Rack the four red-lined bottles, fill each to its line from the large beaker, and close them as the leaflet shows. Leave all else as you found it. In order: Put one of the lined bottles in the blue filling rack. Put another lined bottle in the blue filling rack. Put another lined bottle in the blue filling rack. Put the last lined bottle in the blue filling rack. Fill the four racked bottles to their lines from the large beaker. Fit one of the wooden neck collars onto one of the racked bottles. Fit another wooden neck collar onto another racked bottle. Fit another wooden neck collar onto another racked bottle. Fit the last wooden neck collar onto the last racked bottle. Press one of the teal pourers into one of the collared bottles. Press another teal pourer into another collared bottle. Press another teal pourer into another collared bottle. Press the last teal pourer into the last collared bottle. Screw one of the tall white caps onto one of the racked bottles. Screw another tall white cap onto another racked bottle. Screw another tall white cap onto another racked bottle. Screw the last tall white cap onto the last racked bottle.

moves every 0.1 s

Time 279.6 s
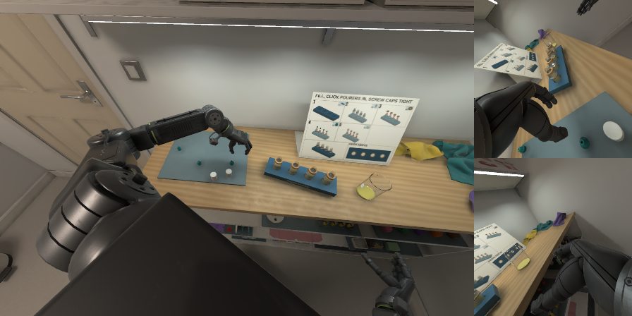C553 R608638263502534594600500498081t513490603i518589604m504590605r489590602l476588586e556610155 L501630358500600500400500500044t512489605i520433606m506432606r492466555l482467550e417581321 E536552

L466534505500507501500
L481533503
L490528500500503500500
L496518499
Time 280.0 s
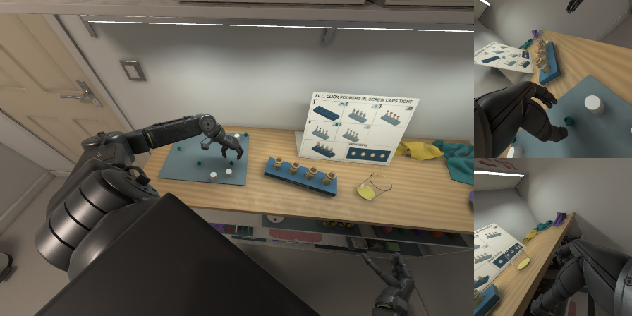C553 R608638263502534594600500498081t513490603i518589604m504590605r489590602l476588586e555610155 L494640360500600500400500505044t512489605i520433606m506432606r492466555l482467550e414582318 E536552

L498509499500501500500
hold
hold
hold
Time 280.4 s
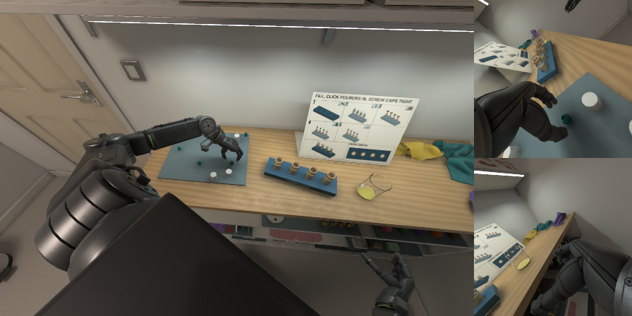C553 R608638263502534594600500498081t513490603i518589604m504590605r489590602l476588586e556610155 L494641360500600500400500506044t512489605i520433606m506432606r492466555l482467550e415583318 E536552

hold
hold
hold
L501499498
